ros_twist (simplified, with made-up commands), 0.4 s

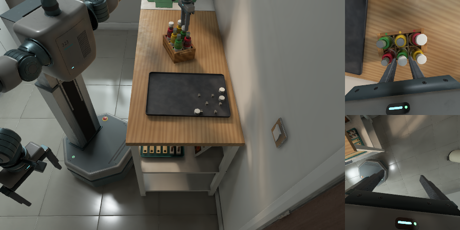R 414 -550 1151, 0 0 -100, 0 -100 0, 128. L 394 642 1047, 0 0 -100, -78 63 0, 43. Base. Camera 903 -629 1941, -24 54 -80, 89 45 4

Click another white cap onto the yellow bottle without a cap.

right_twist: {linear: {x: 0.000, y: -0.001, z: 0.000}, angular: {x: 0.00, y: 0.00, z: 0.00}}
right_gripper: {position: 0.128}
left_twist: {linear: {x: 0.002, y: -0.002, z: 0.042}, angular: {x: 0.00, y: 0.00, z: 0.00}}
left_gripper: {position: 0.043}
cmd_vel: {linear: {x: 0.000, y: 0.000}, angular: {z: 0.000}}
